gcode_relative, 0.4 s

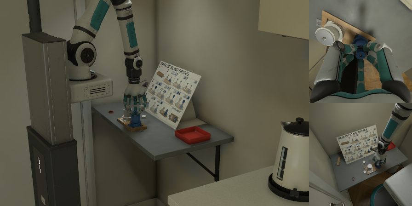R 371 54 93, 0 0 -100, -55 -83 0, 37, tips 0 -27 146, 25 -10 146, 15 23 146, -13 22 146, -24 -11 146. Base. Camera -678 -1673 792, 53 79 -31, 83 -56 -1

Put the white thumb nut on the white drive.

G91 G1 X0.2 Y0.2 Z2.1 A0.0 B0.0 C0.0 S42.1
M100 (index) -2.2 0.8 -0.2
M100 (middle) -1.4 -1.3 -0.1
M100 (ring) -1.3 -0.6 -0.3
M100 (little) 1.0 1.2 -0.2
